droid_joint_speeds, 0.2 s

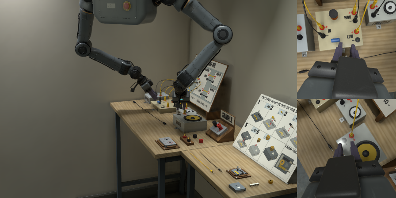R joints 14 57 -122 101 58 -25 49, 134 -277 936, 56 21 -80, 38 -92 3, 26. L joints 5 23 -61 85 -8 -29 11, 334 -15 916, 36 -49 -79, -87 -49 -9, 26. Torso joints 727. Base. Camera -1812 -1038 1580, 86 43 -27, 45 -89 0

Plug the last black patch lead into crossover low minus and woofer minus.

[0.26, 0.11, 0.05, 0.49, -0.71, -0.72, -0.17, 0.72, 0.28, 0.18, -0.11, 0.26, -0.39, -0.81, -0.25, 0.72, 0.001, 0.000, 0.000, 0.00]
